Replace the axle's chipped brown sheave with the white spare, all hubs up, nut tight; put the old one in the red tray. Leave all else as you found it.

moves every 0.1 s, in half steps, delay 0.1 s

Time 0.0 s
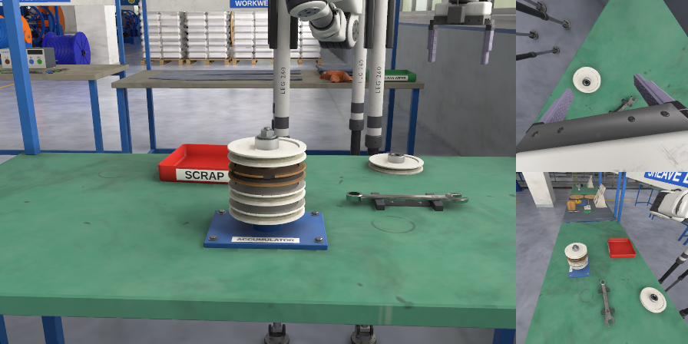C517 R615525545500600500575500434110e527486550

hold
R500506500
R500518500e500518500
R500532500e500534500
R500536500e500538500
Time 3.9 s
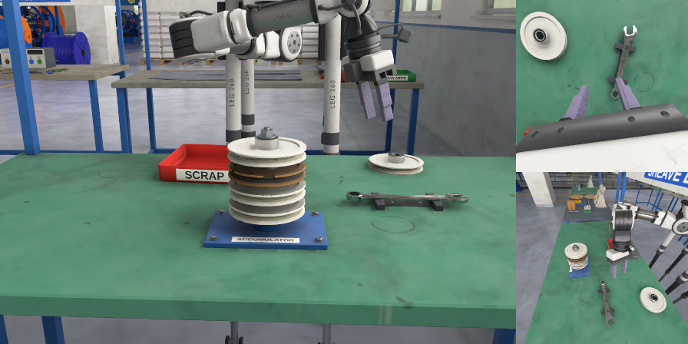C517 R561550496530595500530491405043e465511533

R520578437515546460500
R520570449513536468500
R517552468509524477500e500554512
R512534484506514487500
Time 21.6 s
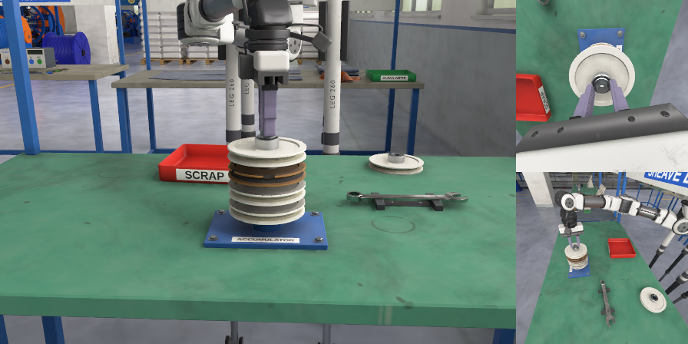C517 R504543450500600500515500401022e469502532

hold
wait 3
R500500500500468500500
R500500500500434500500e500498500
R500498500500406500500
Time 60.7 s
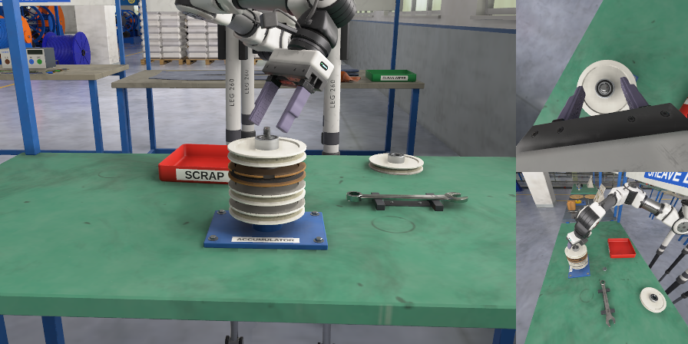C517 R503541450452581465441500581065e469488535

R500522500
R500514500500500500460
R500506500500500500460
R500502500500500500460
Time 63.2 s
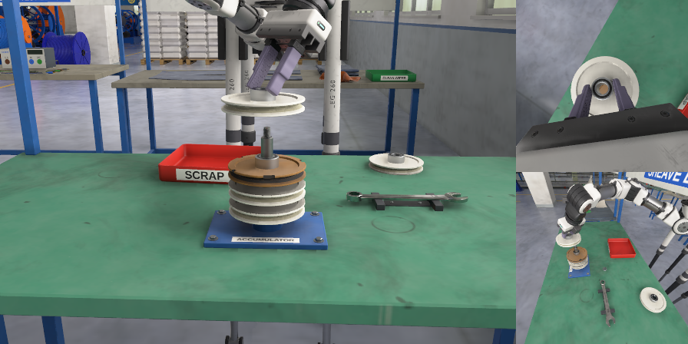C517 R501525441454581463439501579039e473483535

R440542421500484500500e507540481
R430556438499482502500e486542492
R422568459499482502500e465546504
R418574485497482501500e442544518
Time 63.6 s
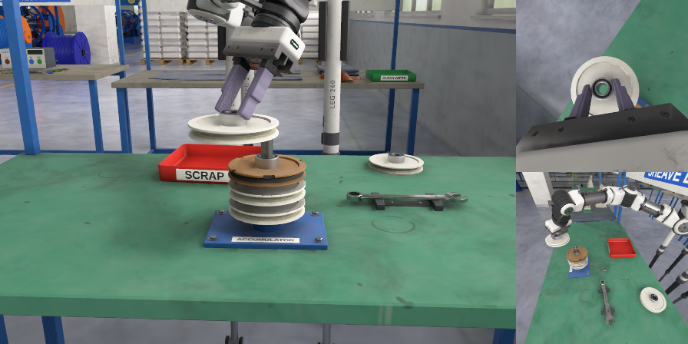C517 R489532425458581459431500572039e475491531

R419578506498480499500e428536533
R420578526500480500500e420528550
R427578539500482500500
R435576549500484500500
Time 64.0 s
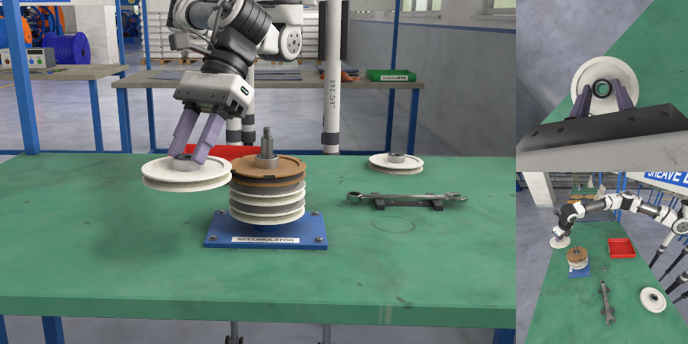C517 R472549425464580453422501562039e461499537

R441576553500486500500
R451574552500488500500
R463572545501490498500e457530544
R476562532501492498500e472524530
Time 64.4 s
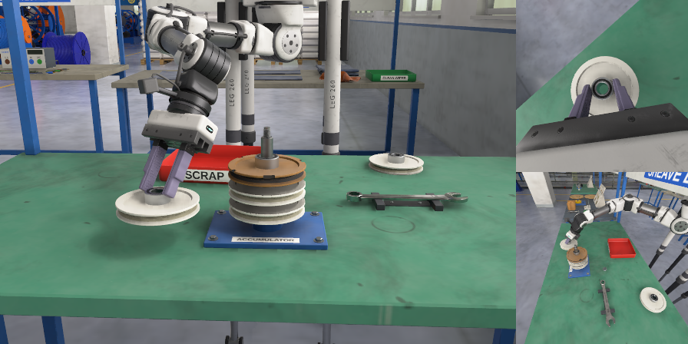C517 R459565436469580449415501553039e447506549

R485554521e484522518
R493540512500498500500e492518509
R499528506
R501514503
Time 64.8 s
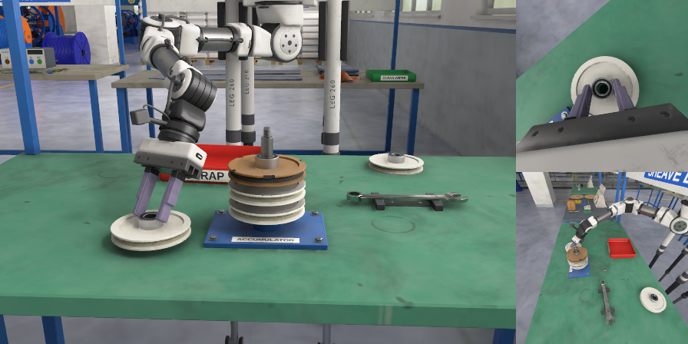C517 R455577441471581449413501550039e443511554

R500508500500500500526
R500504500
hold
hold
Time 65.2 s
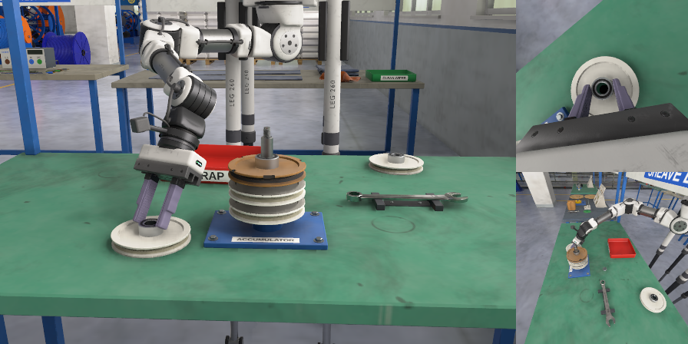C517 R455580441471581449413501550039e443512554

hold
hold
hold
hold
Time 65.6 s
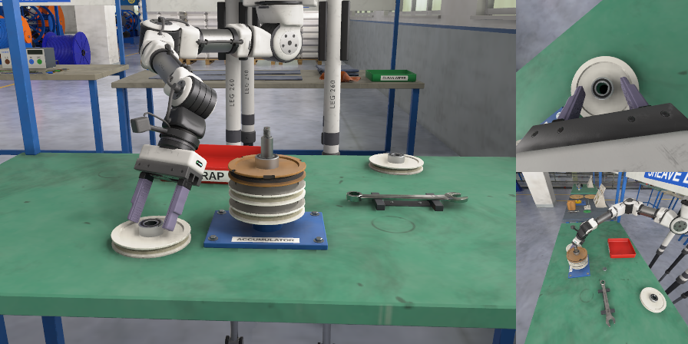C517 R455580441471581449413501550065e443512554

R500492500
R501480498
R502464497
R506448494500502500500
R517434484500504500500
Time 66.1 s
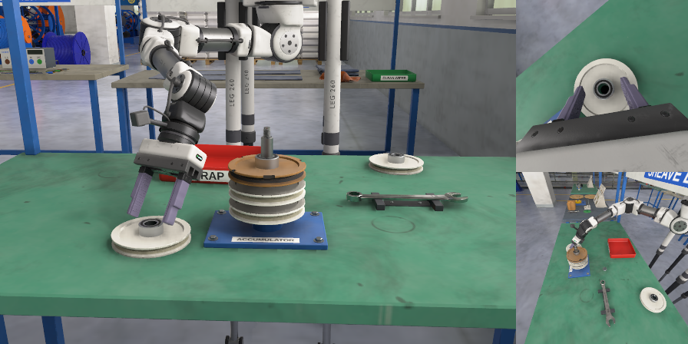C517 R455576441471581448413501550065e443511554

R532430475503506499500
R550430465503510499500e545460453
R566436458504514498500
R579442459504516498500
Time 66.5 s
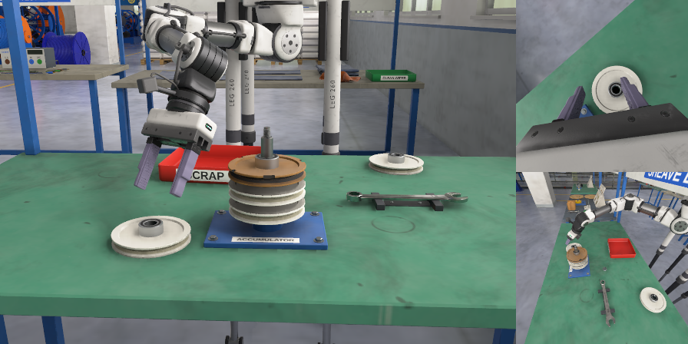C517 R461562436469582451416501554065e448504549

R588448467507518497500
R594452485505518496500
R596456505505518496500e560470464
R588462528505518496500e543466480
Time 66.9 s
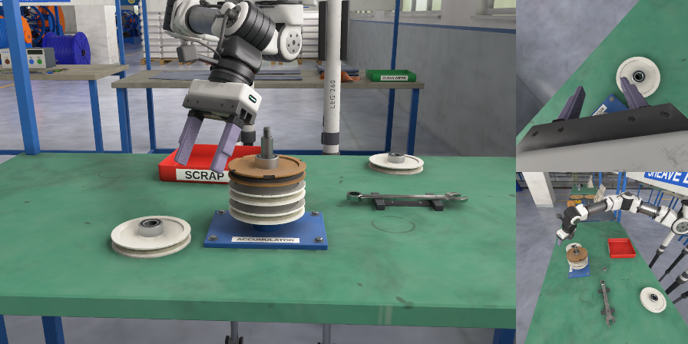C517 R480550429466584458423501564065e463499536

R582466546504518498500
R567478562504516498500
R553490570502512497500
R534506563502508497500e484486514
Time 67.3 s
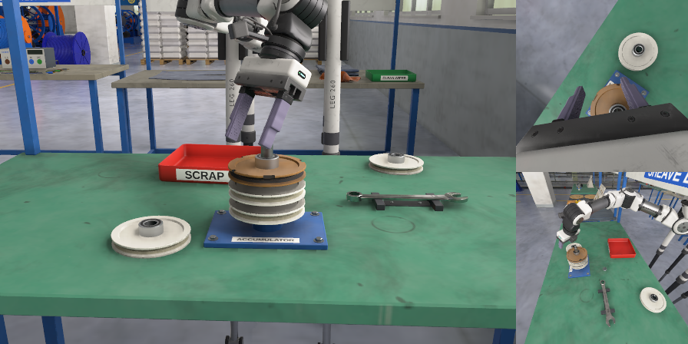C517 R497543438463586465432501573065e469493534

R519522549502506497500
R510536530
R504542517
R501538506
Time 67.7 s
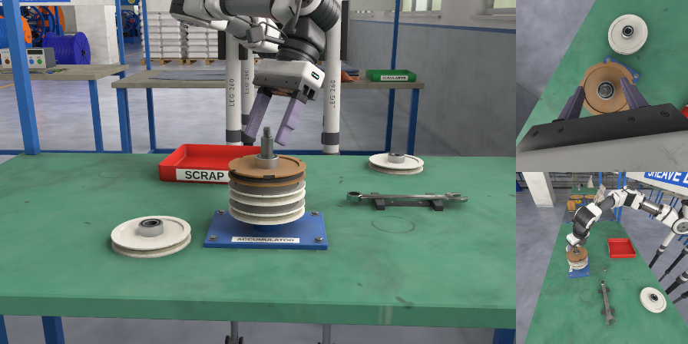C517 R503547449463587467435501576065e465492536

R501532503
R500522500
R500512500
hold
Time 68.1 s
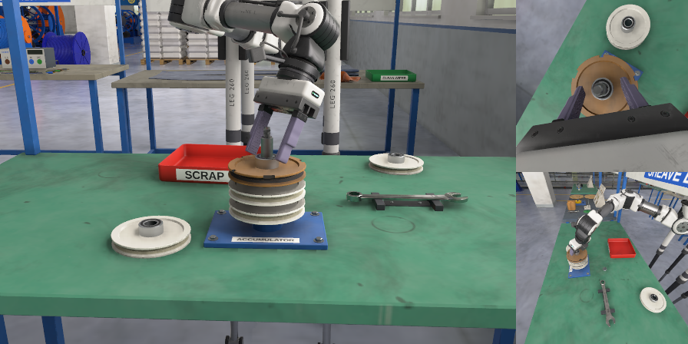C517 R503554450463587467435501576065e465496536

hold
R500500500500500500460
R500500500500500500460
R500500500500500500460
hold
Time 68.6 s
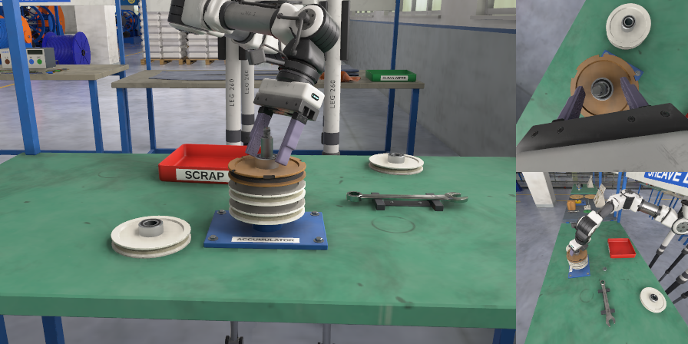C517 R503554450463587467435501576061e464496536

R500500500500500500460
R500500500500500500460
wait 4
R500492500
R500480500
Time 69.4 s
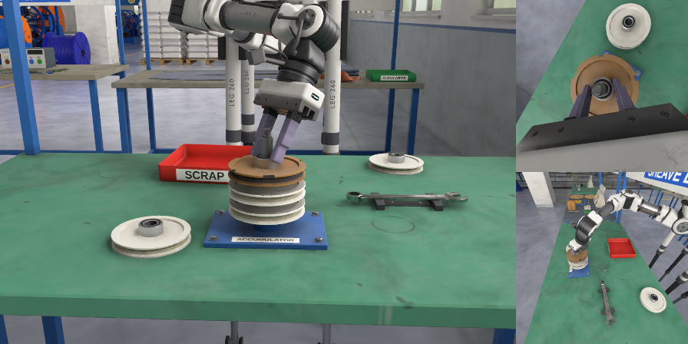C517 R503554450463587467435501576039e464496536

R502462501e505476503
R502446501
R502430501
R499422502
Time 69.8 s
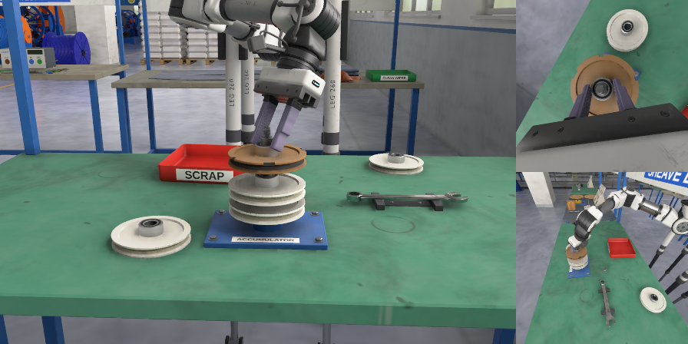C517 R503547450463587468435501576039e465492537

R497420501e509462508
R494422501e508462510
R479436504500502500500e500472512
R457458504500504500500e487482518
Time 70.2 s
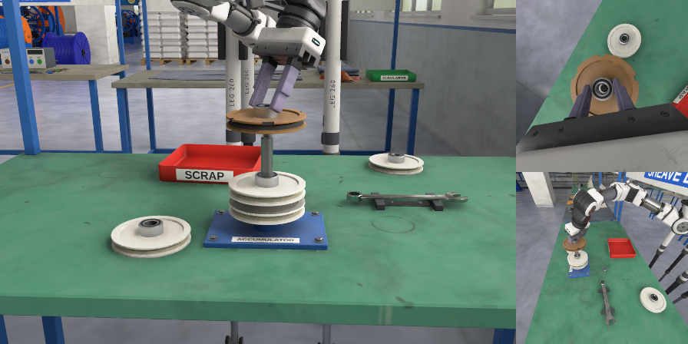C517 R503531450463587468435501576039e466485538

R430488506500508500500e470494526
R412514514500510500500e458504530
R400536521499514502500e446516537
R396550528499518502500e445522539
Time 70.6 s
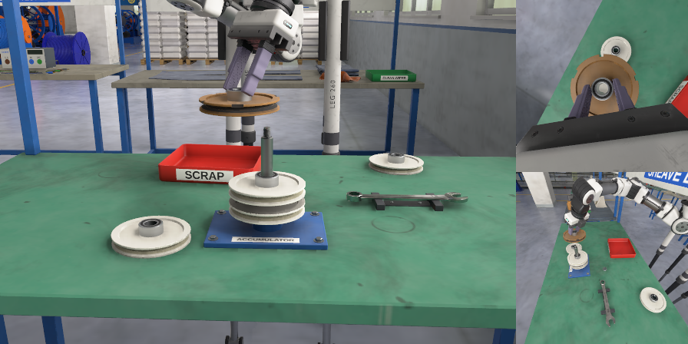C517 R489528452462587470439501579039e461483544

R397556538500520500500e445524544
R402558545500520500500e447520547
R410558555500522500500e451518550
R418560565502524501500e453520553
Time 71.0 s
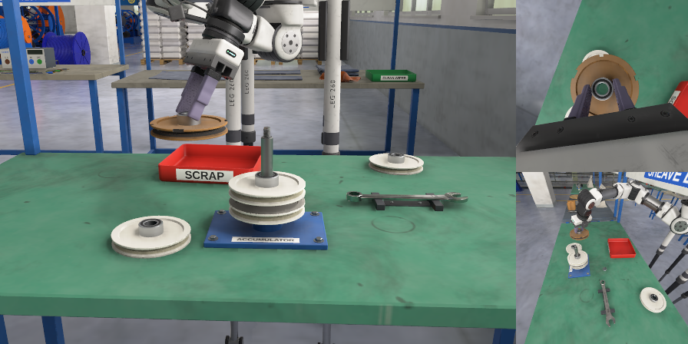C517 R468539459458587475451501587039e449488553

R430560576500524500500e454518559
R441556588500524500500e457514563
R458550599500524500500e460510565
R476546607501524498500e465508565
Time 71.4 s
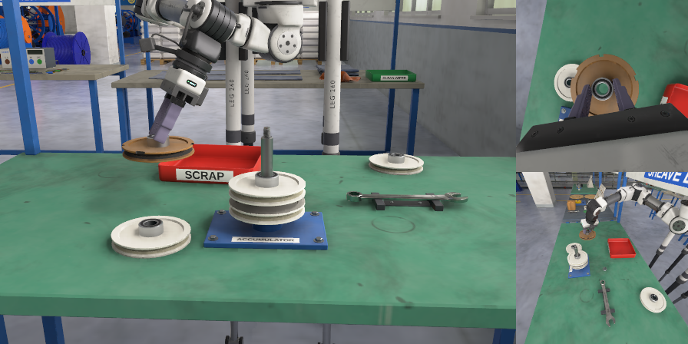C517 R452552475454587482467501594039e439492566

R496540613501524498500e470506564
R511532615502524501500e478498559
R528524616502522501500e484494553
R540518614501522498500e488494547
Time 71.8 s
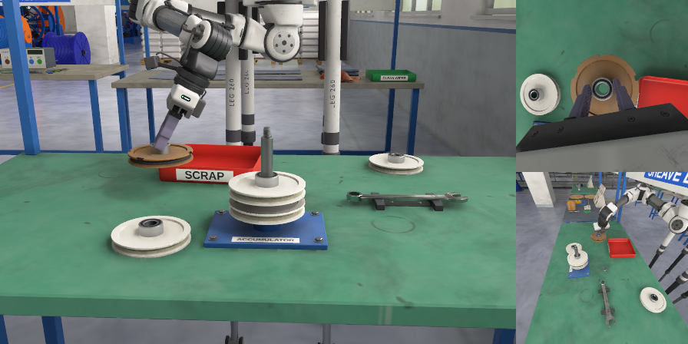C517 R450561498451587491484501599039e432493579

R552512610501520498500e489498538
R560508605502516501500e493496526
R560508593502512501500e499494513
R555506578501510498500e500498507
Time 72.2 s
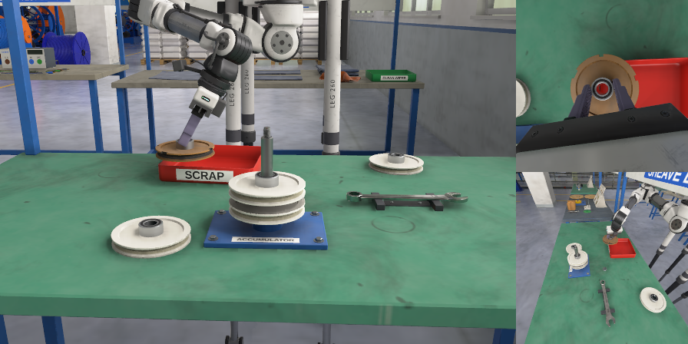C517 R460565522451587498498501600039e430492588

R540504553501508498500
R527504533
R515502514
hold
